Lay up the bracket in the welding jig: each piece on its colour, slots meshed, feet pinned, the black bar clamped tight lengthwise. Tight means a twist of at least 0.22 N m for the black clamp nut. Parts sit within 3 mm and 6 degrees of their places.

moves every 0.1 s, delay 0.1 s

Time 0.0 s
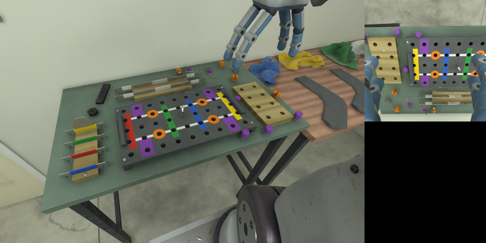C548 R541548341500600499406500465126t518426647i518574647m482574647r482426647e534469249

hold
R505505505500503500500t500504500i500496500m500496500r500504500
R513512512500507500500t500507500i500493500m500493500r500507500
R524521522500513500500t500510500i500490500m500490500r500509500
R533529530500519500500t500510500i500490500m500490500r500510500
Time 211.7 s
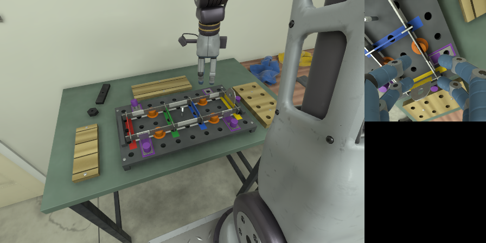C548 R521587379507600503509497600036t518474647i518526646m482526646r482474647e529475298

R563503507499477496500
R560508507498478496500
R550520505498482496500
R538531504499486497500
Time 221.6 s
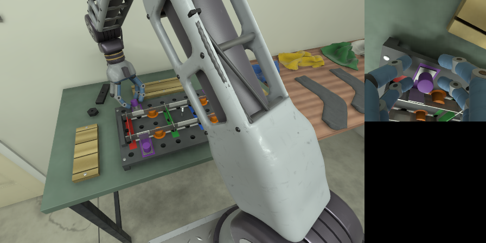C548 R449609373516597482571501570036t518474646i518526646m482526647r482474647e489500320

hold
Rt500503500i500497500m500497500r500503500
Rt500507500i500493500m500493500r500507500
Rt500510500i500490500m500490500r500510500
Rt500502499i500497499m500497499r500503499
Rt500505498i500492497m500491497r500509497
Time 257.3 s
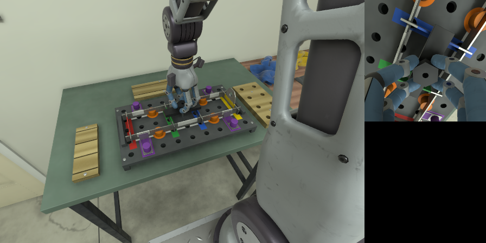C548 R497600357501600500566499425016t519484646i518516646m482516646r482486646e523474292

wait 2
Rt500505498i500493498m500492497r500507498
Rt500499500i500499500m500499500r500501500
Ri500501500m500501500r500499500
hold
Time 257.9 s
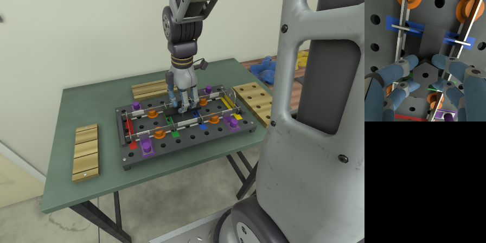C548 R497600357501600499557499418019t519483646i518517647m482517647r482485646e523474292

Rt500499500i500500499m500500499r500499500
Ri500500499m500500499
Rt500495500i500504500m500504500r500495500
Rt500492500i500509500m500509500r500489500
Ri500509500m500510500r500489500
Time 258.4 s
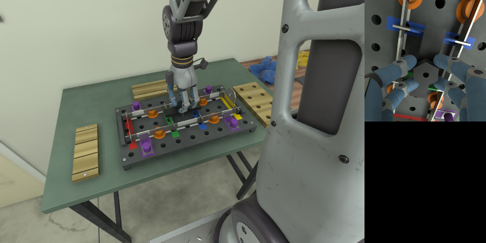C548 R497600357501600500557499418025t519479646i518521646m482520647r482481646e523474292

Ri500505500m500505500r500494500
Ri500501500m500501500
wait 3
R499500500500488500500
R499500500500467500500
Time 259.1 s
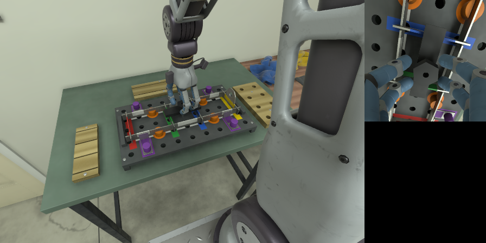C548 R497600357501600500557499418037t519474646i518527646m482527647r482473646e523474292

R500501500500451500500
R501501500500445500500
R500500500500444500500
R500500500500445500500
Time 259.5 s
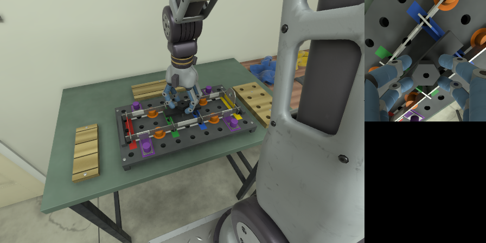C548 R497600357501600500594499466037t519474646i518527646m482527647r482473646e523474292

R500500500500445500500
R500500500500444500500
R500500500501444500500
R500500500501445500500
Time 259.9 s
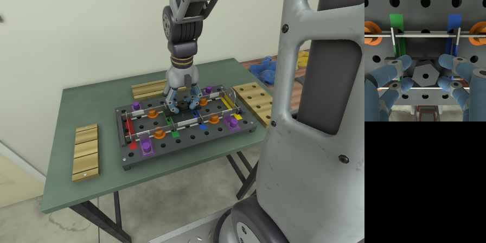C548 R497600357500600500589500546037t519474646i518527646m482527647r482473646e523474292

R500500499500445500500
R500500500500444499500
R500500500500444499500
R500500500500445500500
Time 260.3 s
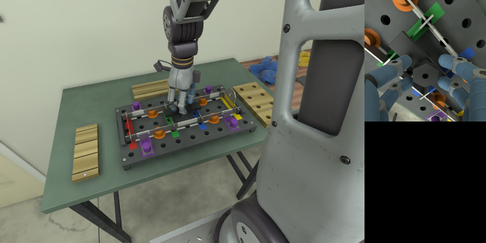C548 R497600357500600501527499596037t519474646i518527646m482527647r482473646e523474292

R500500500500445500500
R500500500500444500500
R500500500500444499500
R500500500500445499500
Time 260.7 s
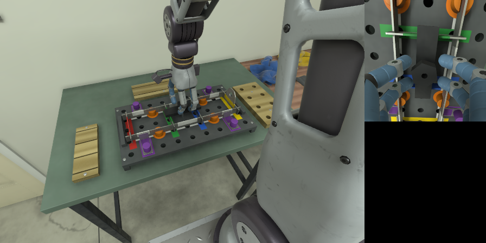C548 R497600357499600500448499586037t519474646i518527646m482527647r482473646e523474292

R500500500500445500500
R500500500500444500500
R500500500500444500500
R500500500500444499500
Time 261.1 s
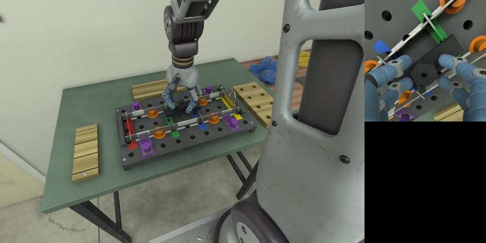C548 R497600357499600500402499521037t519474646i518527646m482527647r482473646e523474292

R500500500500445499500
R500500500500445500500
R500501500500445500500
R500501500500444500500
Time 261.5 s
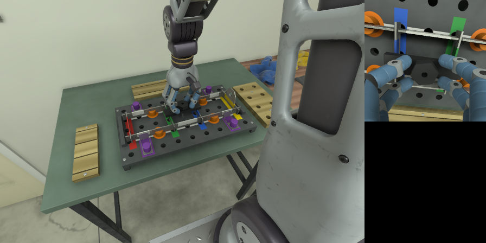C548 R497600357500600499418500443037t519474646i518527646m482527647r482473646e523474292

R500500500500444500500
R500499500501445500500
R500500500501457500500
R500500500500478500500
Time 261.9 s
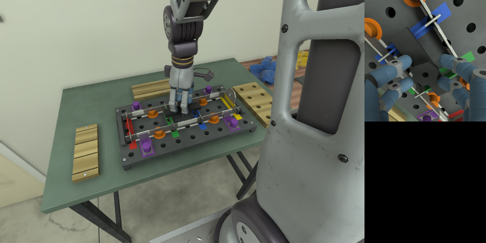C548 R497600357500600500485500401037t519474646i518527646m482527647r482473646e523474292

hold
hold
hold
Rt500503500i500497500m500497500r500503500
Rt500507500i500494500m500493500r500507500
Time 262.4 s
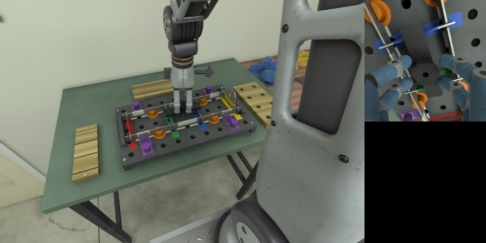C548 R497600357500600499505499400037t519474646i518527646m482527647r482473646e523474292

Rt500510500i500491500m500490500r500510500
Rt500505500i500490500m500490500r500510500
Rt500505500i500496500m500495500r500505500
Rt500501500i500499500m500499500r500501500
